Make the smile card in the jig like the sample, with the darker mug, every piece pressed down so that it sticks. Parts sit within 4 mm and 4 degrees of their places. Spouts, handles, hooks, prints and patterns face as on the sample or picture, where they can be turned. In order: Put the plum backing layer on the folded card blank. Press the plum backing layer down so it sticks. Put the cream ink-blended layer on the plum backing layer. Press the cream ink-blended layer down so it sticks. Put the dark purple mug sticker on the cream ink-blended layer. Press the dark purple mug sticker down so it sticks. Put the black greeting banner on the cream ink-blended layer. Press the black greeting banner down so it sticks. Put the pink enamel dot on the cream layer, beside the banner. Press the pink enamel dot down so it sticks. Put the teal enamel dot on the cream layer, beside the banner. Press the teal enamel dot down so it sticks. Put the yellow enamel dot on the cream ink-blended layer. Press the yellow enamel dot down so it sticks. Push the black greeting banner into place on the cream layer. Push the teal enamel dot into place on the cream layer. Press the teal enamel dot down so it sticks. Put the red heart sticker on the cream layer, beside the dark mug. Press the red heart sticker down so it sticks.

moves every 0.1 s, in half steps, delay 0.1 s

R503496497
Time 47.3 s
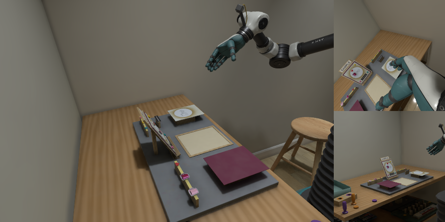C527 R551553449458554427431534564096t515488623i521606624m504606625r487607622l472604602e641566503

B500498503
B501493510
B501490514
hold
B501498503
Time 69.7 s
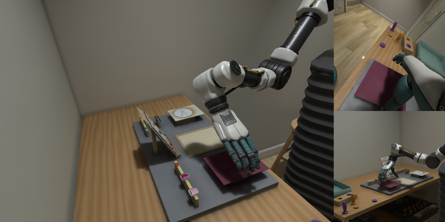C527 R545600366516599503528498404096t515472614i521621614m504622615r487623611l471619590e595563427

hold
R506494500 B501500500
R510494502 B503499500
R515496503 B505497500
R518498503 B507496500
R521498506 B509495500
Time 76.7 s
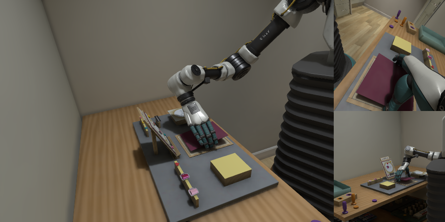C527 R529612409524597505525499403096t497486618i521621614m504613623r487615618l471619590e576566471

R502498499
hold
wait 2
R503496497500498500500
R503496497500494500500
hold
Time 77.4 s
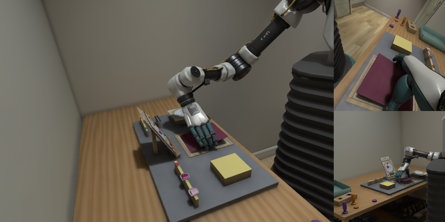C527 R529612409524597505526499403096t497486618i521621614m504613623r487615618l471619590e576566470

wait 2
Rt500505501m500498500r500497501
Rt500501500m500500501r500500501
Rt500498499i500502498m500502499r500502499l499502498
Rt502497499m500503498r500503498
Ri500499501l500499501
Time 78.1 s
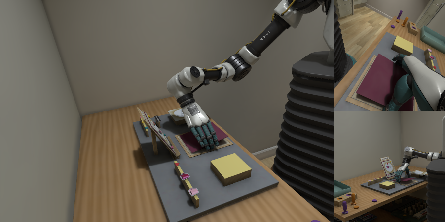C527 R529612409524597506528499404096t497484617i521622614m504614623r487617618l471619590e576566469

Rt499498499i500496503l501496504
Rt503496499m500506495r500504496
Rt510494499m500505495r501503497
Rt513494500m500503497r501501498
Rt511496499
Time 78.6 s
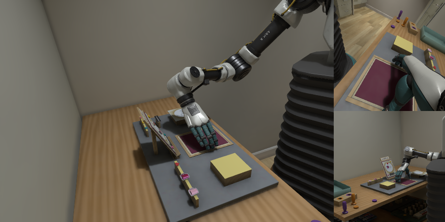C527 R529612409524597506528499404096t502479616i521619615m504620618r487621613l472617593e576566469

Rt507497499
hold
hold
R503494500497498508500t501502501i500496503m500493504r500494504l500495505
R503492500493498514500t501512507i500490507m500487508r500487508l500489509
